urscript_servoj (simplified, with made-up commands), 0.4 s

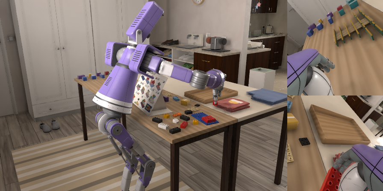R joints 84 58 -72 85 90 -48 -24, 560 -263 889, -1 -1 -100, 72 69 -1, 58, tips 15 11 124, 23 84 125, 6 84 125, -10 42 56. L joints 102 80 -104 66 59 -69 102, 378 701 888, 0 0 -100, 21 -98 0, 96, tips 15 12 123, 21 -106 124, 4 -106 125, -13 -107 122. Torso joints 451. Base. Camera -784 -1494 1498, 50 81 -30, 85 -53 -3
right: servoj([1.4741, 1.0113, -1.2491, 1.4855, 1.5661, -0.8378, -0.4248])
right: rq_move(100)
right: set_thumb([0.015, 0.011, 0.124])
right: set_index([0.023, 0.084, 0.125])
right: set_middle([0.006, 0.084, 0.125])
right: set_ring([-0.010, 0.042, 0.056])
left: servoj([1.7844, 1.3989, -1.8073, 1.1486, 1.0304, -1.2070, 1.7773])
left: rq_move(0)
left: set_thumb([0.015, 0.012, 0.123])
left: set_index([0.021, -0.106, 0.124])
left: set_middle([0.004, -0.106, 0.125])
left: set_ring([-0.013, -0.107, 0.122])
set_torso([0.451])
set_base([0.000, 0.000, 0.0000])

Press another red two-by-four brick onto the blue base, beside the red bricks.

right: servoj([1.5039, 0.9624, -1.2865, 1.5631, 1.2619, -0.8118, 0.0697])
right: rq_move(142)
right: set_thumb([0.017, 0.042, 0.118])
right: set_index([0.022, 0.069, 0.124])
right: set_middle([0.006, 0.069, 0.122])
right: set_ring([-0.010, 0.043, 0.056])
left: servoj([1.7849, 1.4001, -1.8073, 1.1511, 1.0294, -1.2081, 1.7784])
set_base([0.000, 0.000, 0.0002])
